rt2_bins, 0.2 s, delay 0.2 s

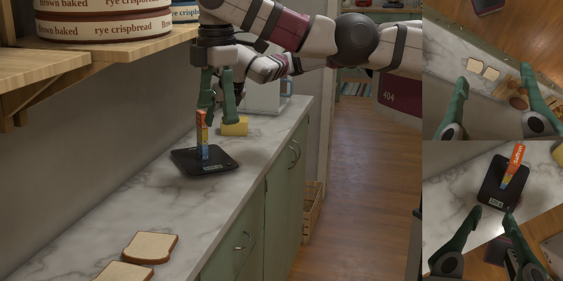R 322 -490 1069, 11 -45 -88, -99 -9 -8, 42. L 525 -53 1242, 0 0 -100, 0 100 0, 100. Camera 894 753 1505, -38 -86 -34, -91 41 -2

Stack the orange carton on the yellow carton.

1 128 128 128 128 128 128 148 128 128 128 128 128 128 0
